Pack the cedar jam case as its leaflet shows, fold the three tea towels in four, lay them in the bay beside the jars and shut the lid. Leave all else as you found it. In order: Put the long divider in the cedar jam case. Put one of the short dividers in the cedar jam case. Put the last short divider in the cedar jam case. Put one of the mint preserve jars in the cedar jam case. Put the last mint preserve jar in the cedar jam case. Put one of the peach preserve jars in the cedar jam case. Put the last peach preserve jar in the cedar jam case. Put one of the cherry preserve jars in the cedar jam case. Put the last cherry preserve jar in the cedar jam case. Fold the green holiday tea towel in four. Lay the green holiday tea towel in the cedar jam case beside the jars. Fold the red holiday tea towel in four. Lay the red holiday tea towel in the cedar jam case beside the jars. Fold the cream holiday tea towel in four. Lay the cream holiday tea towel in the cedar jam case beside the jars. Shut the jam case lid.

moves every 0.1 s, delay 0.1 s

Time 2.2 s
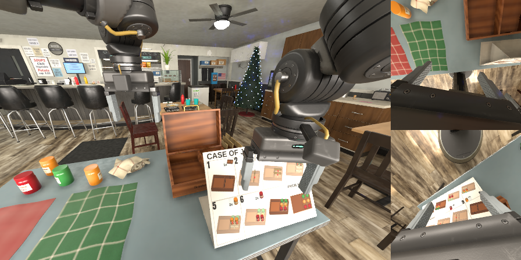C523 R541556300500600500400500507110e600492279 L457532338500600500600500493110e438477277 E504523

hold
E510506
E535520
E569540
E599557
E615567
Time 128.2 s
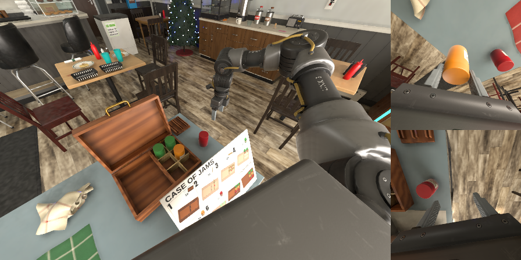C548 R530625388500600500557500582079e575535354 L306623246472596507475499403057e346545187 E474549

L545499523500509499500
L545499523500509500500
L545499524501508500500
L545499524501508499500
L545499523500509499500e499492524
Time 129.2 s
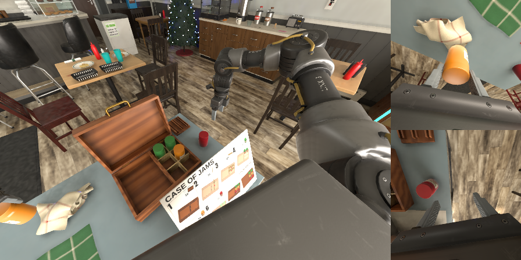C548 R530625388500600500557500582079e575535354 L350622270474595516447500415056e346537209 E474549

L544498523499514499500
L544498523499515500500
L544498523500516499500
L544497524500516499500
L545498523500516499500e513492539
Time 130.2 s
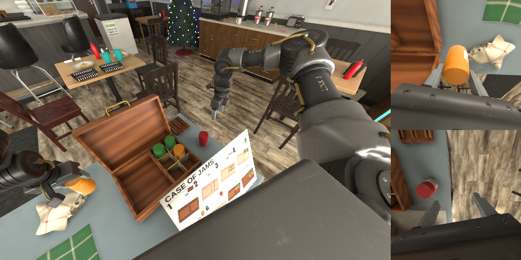C548 R530625388500600500557500582079e575535353 L395621294487596526411500454056e359530249 E474549

L544498522500515500500
L544497522500513500500
L545497521500512500500
L545498521500512500500e530495533
L544498521501512500500e530497530
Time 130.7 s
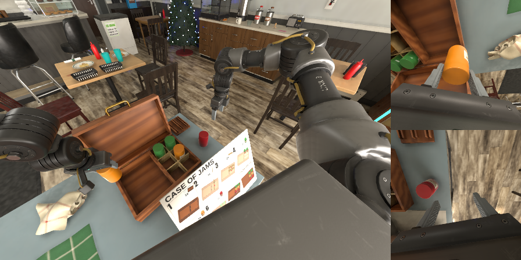C548 R530625388500600500557500582079e575535353 L417621306493596528403499477056e373529268 E474549

L544497521501512500500e531498528
L545497520500512500500e533500527
L543497520500511500500e532500524
L542498520501509499500e533501522
L539498519501507499500e531500519
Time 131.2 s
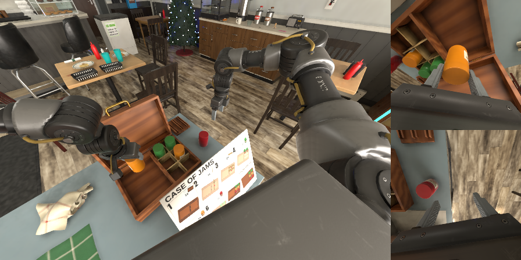C548 R529625388500600500557500582079e575535353 L439620317498596529400499497056e389529282 E474549

L536498518501505500500e532500518
L534498517e533501517
L532499517e531502515
L527501515e526503512
L522504512e523505510
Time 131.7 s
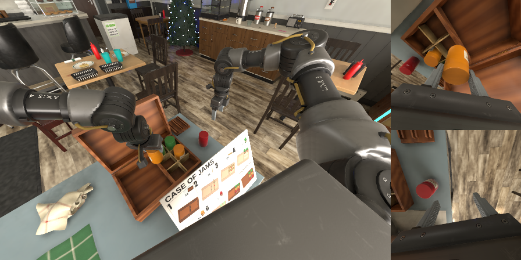C548 R529625388500600500557500582079e575535353 L457620327500596529400499503056e405530290 E474549

L515509508e515507507
L509513504
L504515501
L501516500
L500518500
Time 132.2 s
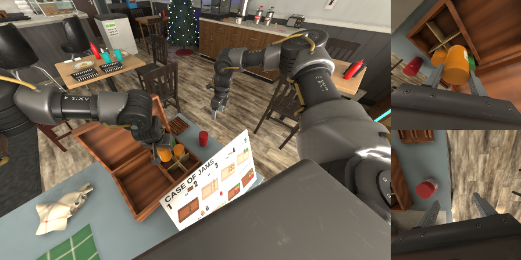C548 R529625388500600500557500582079e575535353 L463626330500596530400499503056e410536293 E474549

L500519499
L500518499
L500517499
L500518499
L500518499e498521501
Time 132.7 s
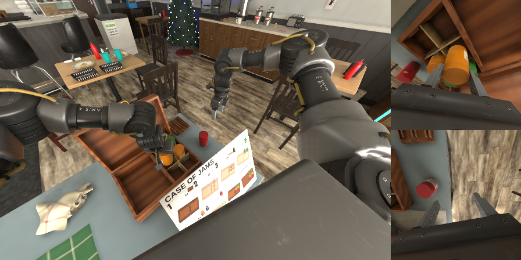C548 R529625388500600500557500582079e575535353 L463637330500596530400499503056e411544294 E474549

L499517500e497519500
L499516500e499514500
L500514499
L501512499
L500509499
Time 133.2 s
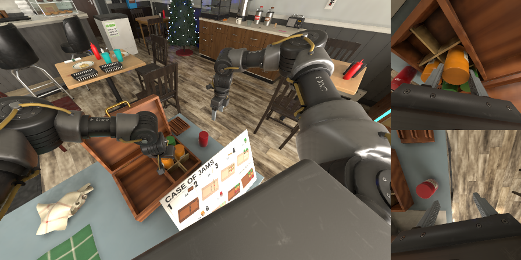C548 R530626388500600500557500582079e575535353 L463646330500596530400499503056e411552295 E474549

L500505500
L500503500
L500502499
hold
hold
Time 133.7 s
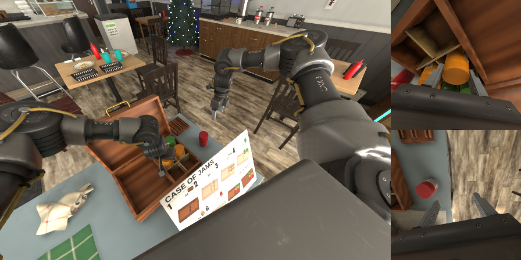C548 R530626388500600500557500582079e575535353 L463648330500595530400500503056e411554295 E474549

hold
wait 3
L500501499499500500510
L500500500
L500495500
L500486500
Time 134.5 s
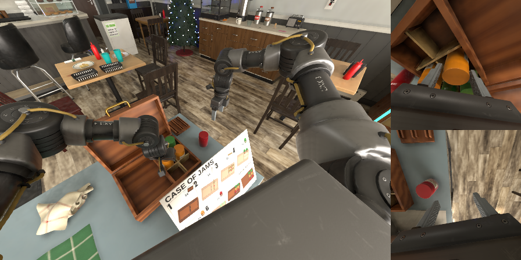C548 R529626388500600500557500582079e575535353 L463648330501596529400500503066e411553295 E474549

L499479499
L498473499
L492471495500499500503
L484472491500498500500
L474476485500496500503
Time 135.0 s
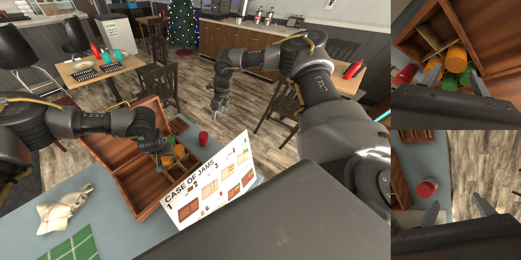C548 R529626388500600500557500582079e575535353 L461636329500596529400500502069e406544293 E474549

L468479481500495500500
L462482479500495500503e467481482
L461485478500494500500
L459488478499493500500
L459493479499491500500
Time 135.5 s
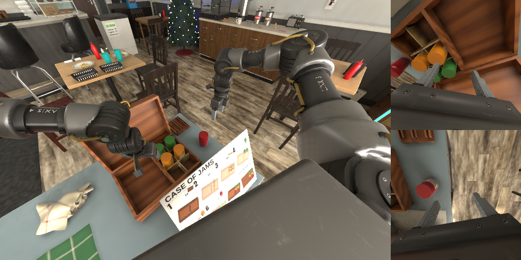C548 R529625388500600500557500582079e575535353 L444626319498595530400500492075e390535284 E474549

L456497479499490500503
L456499480500489500500
L456500480500489500500
L456500480500489501500e470498472
L456500479499489501503e471497470
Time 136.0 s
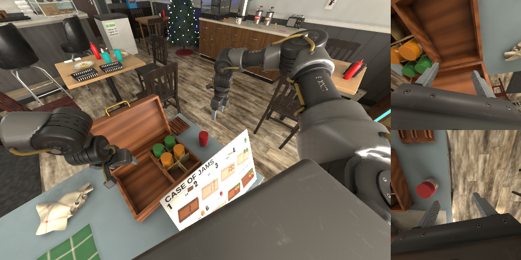C548 R530625388500600500557500582079e575535353 L422625308493596529403501475078e373534270 E474549

L456500479499489500500e472497467
L457500479500489500500
L457500478500487499500
L458501477499486499500
L458502475497484498500
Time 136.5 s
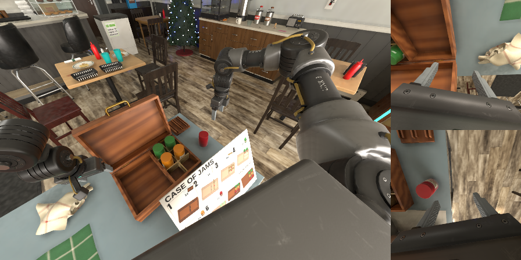C548 R529625388500600500557500582079e575535353 L400625297488596526411501455081e358534251 E474549

R499501498500499500500 L459502475497484498500
R496502495500496500500 L460502475498483498500
R491504491500492500500 L459502475498483498500e485501461
R486507485500488500500 L459502475498483498500
R481509481500485500500 L459502475498483499500
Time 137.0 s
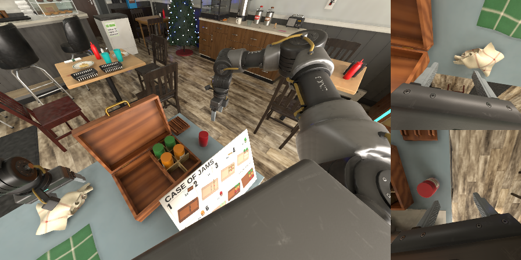C548 R526627384500600500548500588079e574535354 L377626283485597518430502429081e349536230 E474549

R479510479500483500500 L459503475498483499500
R479510479500482500503 L459502474498483499500
R479510478500482500500 L460502474498484500500
R479510478500482500500 L462502472498486500500
R480511479500483500500 L464503470499489500500
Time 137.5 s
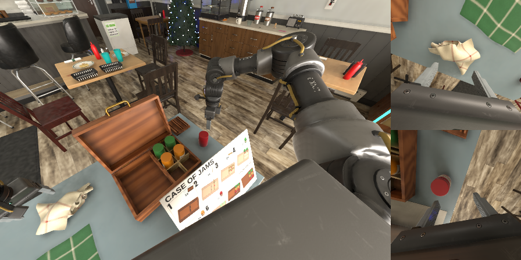C548 R516632373500600500519500598082e568537355 L356627269483598510453500412081e345540211 E474549

R483512482500486500500 L465503468500492500500e498507459
R488514486500489500500 L465503466500493501500e500507459
R493516492500493501500 L466503466500493501500e502507462
R498518497 L467503467500494500500e503512462
R500519499 L467503467500494500500e505511464
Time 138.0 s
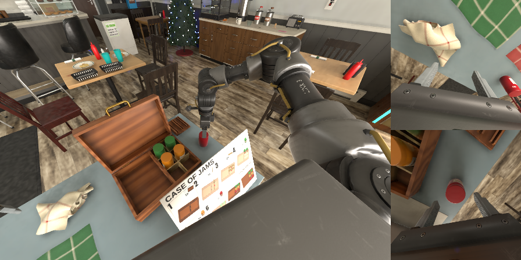C548 R510639368500600500502500600082e563541356 L341629254482598507464500407081e346545191 E474549

R500519500 L467504466499494500500
R500519500 L467504466500494500500
R500517501 L466503466500494501500
R500516500 L466503466500493501500
R501510500 L467503466499494501500
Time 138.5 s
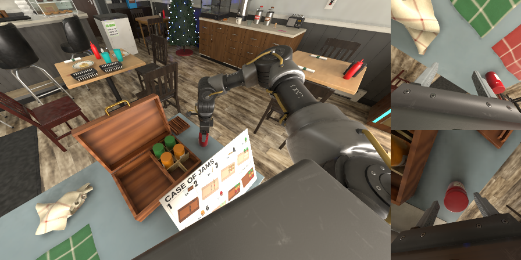C548 R510648368500600500502500600082e561547357 L322631235481598505475500403081e349550175 E474549

R501506500 L467503466500494500500
L467503466500494500500
L466503466500493501500
L466503466499494501500
L466504466500494501500
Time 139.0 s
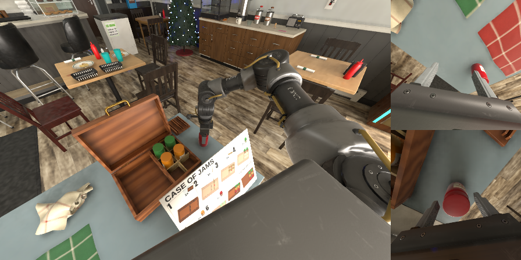C548 R510650368500600500502500600082e561548357 L307632219481598503484500401081e352553168 E474549

L467503467500494501500
L467503467500494501500
L468504469500494501500
L473507474500495501500
L481510482499496501500
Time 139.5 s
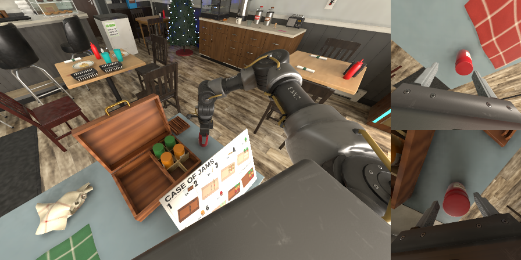C548 R510650368500600500502500600082e561548357 L290634202481598502495501400081e352553168 E474549

L489513489
L495516496
L499518499
L501518501
L501518500
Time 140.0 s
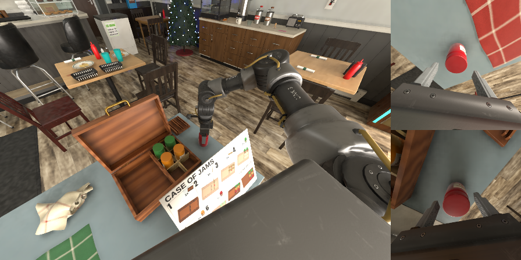C548 R510650368500600500502500600082e561548357 L286642198480598500497500400081e350554171 E474549

L500517501
L500514500
L500510500
L501506499
hold
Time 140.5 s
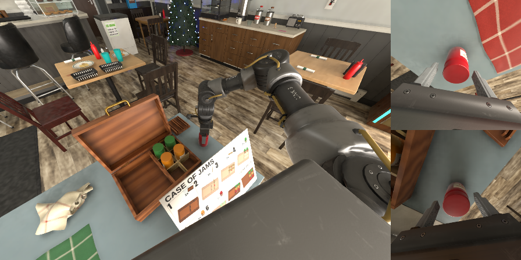C548 R510650368500600500502500600082e561548357 L286649198480598500497500400081e350555173 E474549

L500500500
hold
hold
R500500500500500500460 L500500500500500500460
R500500500500500500460 L500500500500500500460
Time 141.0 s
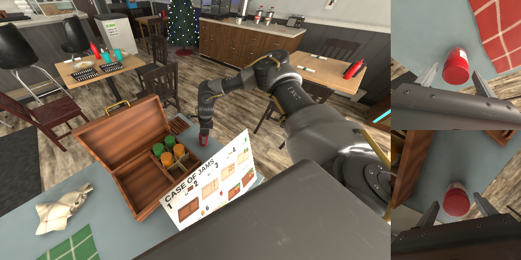C548 R510650368500600500502500600082e561548357 L286650198480598500497500400081e350555173 E474549

R500500500500500500460 L501500500500500500460
R500500500500500500460 L501499500500500500460
R500500500500500500490 L500499500500500500490
R500500500500500500490 L500499500500500500490
R500500500500500500490 L500499500500500500490
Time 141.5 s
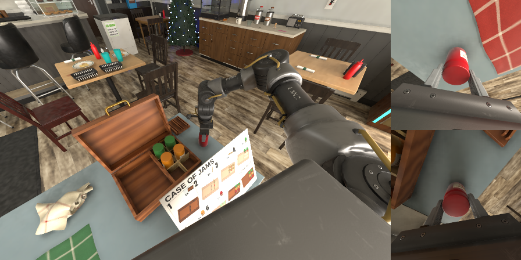C548 R510650368500600500502500600056e561548357 L286650198480598500497500400057e350555174 E474549

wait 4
R500497500e499495500 L500496500
R500493500 L501492500
R500486500 L501486500
R501480499 L501480500
R500471498 L502471502
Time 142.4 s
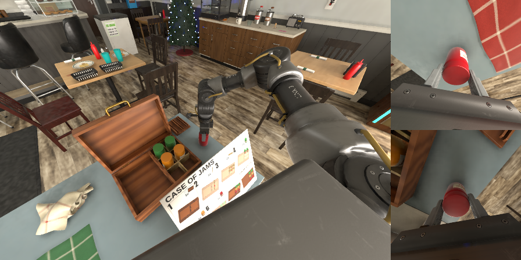C548 R510646367500600500502500600056e562545356 L286646198480598500497500400057e351554172 E474549

R498466495 L504467505
R494464491 L507464511
R491465487 L510464515
R488470481 L515468522500502500500
R486477476 L520475526500503500500
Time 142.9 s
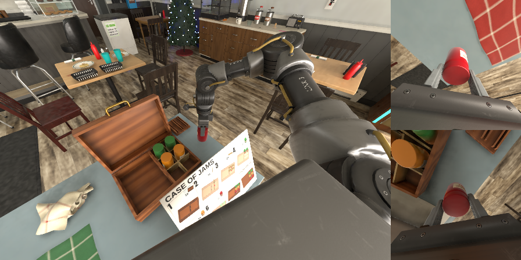C548 R506628361500600501502499600056e562535355 L291628206480598500496499400057e352552169 E474549

R485486472 L526483531500505500500
R484493469e483492499 L531490534501507499500
R484497467 L535495535500508499500
R484498468 L535498535500508499500
R484498467499500500500 L536499536500509499500
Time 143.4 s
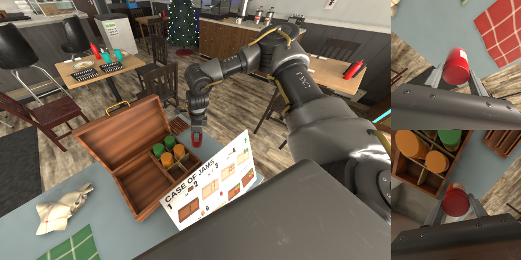C548 R498626345500600501502499600056e554532355 L307624223480598503484499401057e351551170 E474549

R484498467 L536499536501509499500
R485498468 L536498535501508500500
R486499470 L536498535500508500500
R488503476 L536498535500508499500
R492507482 L536499536500509499500
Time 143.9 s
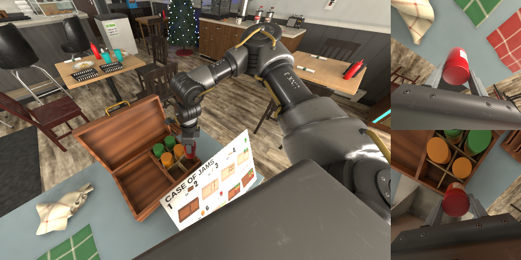C548 R491626331500600500502500600056e542532354 L323624239481598506471500404057e348549178 E474549

R496510490 L536499536500509500500e494490528
R498511495 L536498537500508500500e494486531
R500509499 L536497536500508500500e495482533
R501506500 L535498534500508500500e497482535
L532497531500507500500e498485533
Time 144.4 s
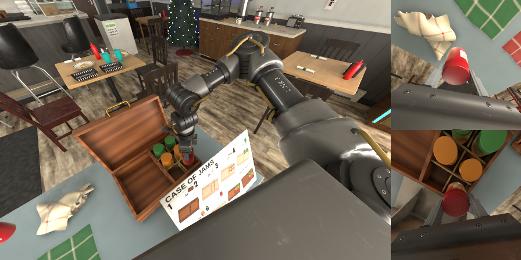C548 R490631329500600500502500600056e538536354 L340624258482598508457500410057e346543194 E474549

L527498526500506500500e499489529
L520498519501505500500
L513499512500504500500
hold
L502498502
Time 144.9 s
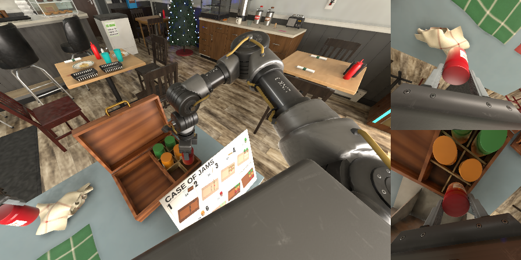C548 R490631329500600500502500600056e538536354 L349624267482598509450499413057e345539205 E474549

L501498500
hold
R501499499
R501500499
R500503499
R500507500
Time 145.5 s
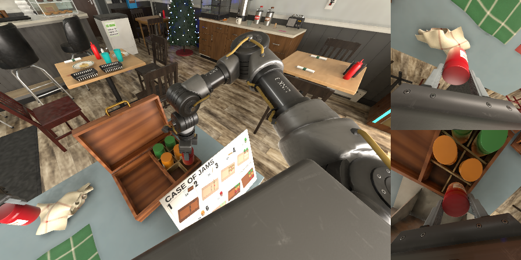C548 R490632328500600500502500600056e538537354 L349624267482598510450500413057e345539205 E474549

R501512500
R501515500
R500517500e495511500
R500518499
R501517500
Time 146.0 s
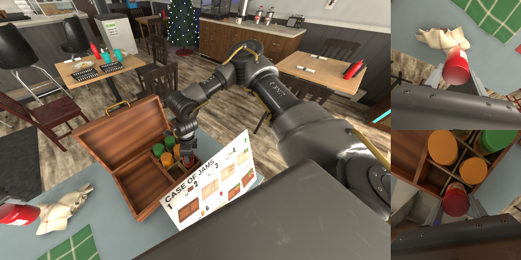C548 R490640329500600500502500600056e537543354 L349624267482598510450500413057e345539205 E474549

R501515499
R501513500
R501510499
R501507500
R500505500
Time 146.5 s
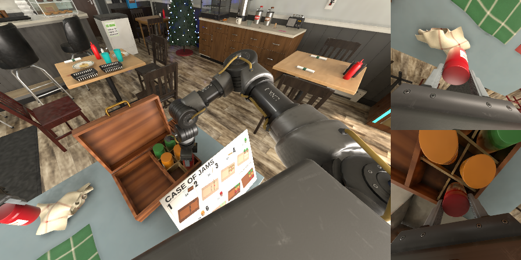C548 R490647328500600500502500600056e536548355 L349624267482598510450500413057e345539205 E474549

R500503500
R500501499
hold
hold
hold
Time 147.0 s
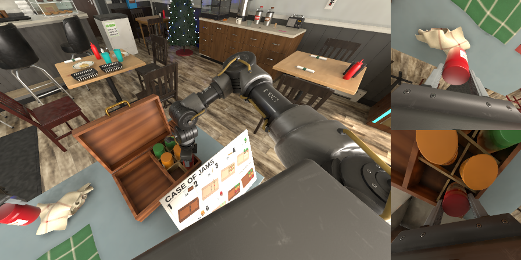C548 R490648329500600500502500600056e536549355 L349624267482598510450500413057e345539205 E474549

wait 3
R501500499500500500510
R501499499
R500493500
R500484501
R501476501500501500500 L503498501
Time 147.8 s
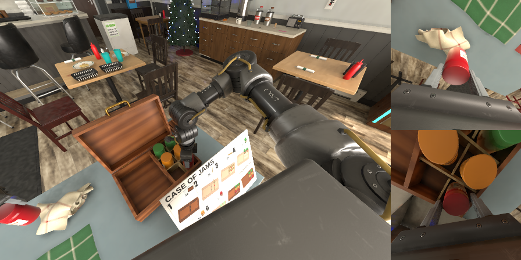C548 R490645328500600500502500600066e536547355 L349624267482598510450500413057e345539205 E474549

R503470503500502500500 L507498503500502500500
R507467508499505500500 L514498508500505500500
R512468516500509500500 L523498513500508499500
R516470523500514500500e527474499 L532497519500511499500e503490525
R520470528500517500500 L539496522500514500500e506483532
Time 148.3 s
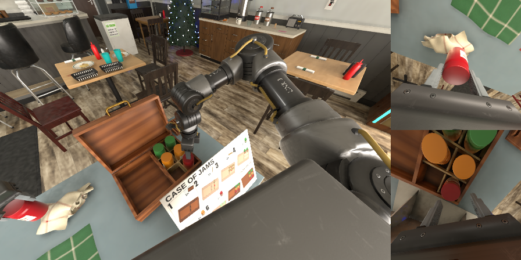C548 R494630334500600500515500599066e545535355 L358623272484598511441500419057e346538212 E474549

R521471530500518500500 L542496524500515500500e508484537
R521471530500518500500 L543496524500515500500e509488538
R521471530500518499500e528474493 L543497524500516499500e512491541
R521472529500518499500e524472491 L542497524500516499500
R519474526500518500500 L542497524500515500500
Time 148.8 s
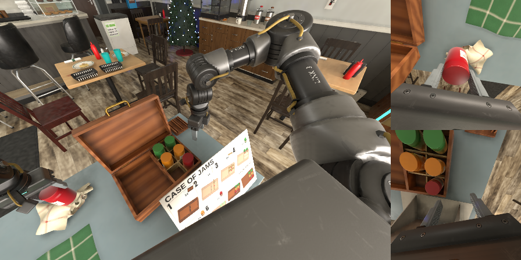C548 R504615350500600500545500589066e560522352 L379622284488598515422500438057e351531232 E474549

R519476521500518500500 L542497524500515500500
R518480516500518500496 L543497524500515500500
R517482512500518500500e514484492 L543496524501515500500
R515484510500518500494e512482491 L543497521501514500500
R514484509500518499500 L544497518500514500500
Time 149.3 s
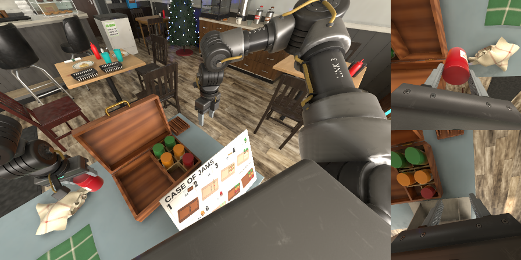C548 R513605358500600500571500570060e570515348 L400621297492598518408500460057e361529252 E474549

R515484508500518499500 L545497516500513500500
R516484509500518500500 L546497516500512500500e530494535
R516484509500517500495e514492493 L547498515500511500500e532494533
R516484509500518500500e511487491 L548497514500511500500e534495532
R515484509500518500500e509486490 L547497513500511499500e533497530
